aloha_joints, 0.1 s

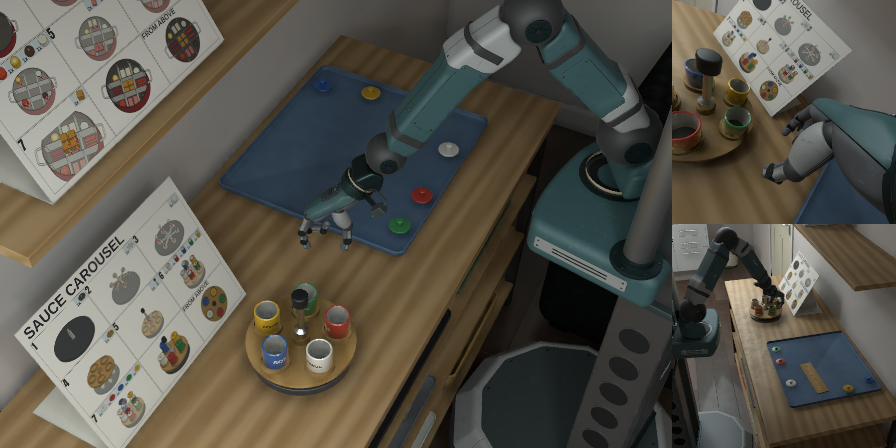R joints -42 34 114 -4 12, 455 384 143, -9 8 -99, 84 54 -3, 37, tips 15 11 125, 15 82 126, 7 44 74. Torso joints 666. Base. Camera -294 1330 1473, 42 -55 -73, -79 -61 0
[-0.732, 0.585, 1.998, -0.065, 0.205, 0.38, 0.015, 0.011, 0.125, 0.015, 0.082, 0.126, 0.007, 0.044, 0.074, 0.666, 0.000, 0.000, 0.000]

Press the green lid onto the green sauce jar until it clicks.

[-0.659, 0.532, 2.136, -0.148, 0.146, 0.38, 0.015, 0.011, 0.125, 0.015, 0.083, 0.125, 0.007, 0.044, 0.073, 0.666, 0.000, 0.000, 0.000]
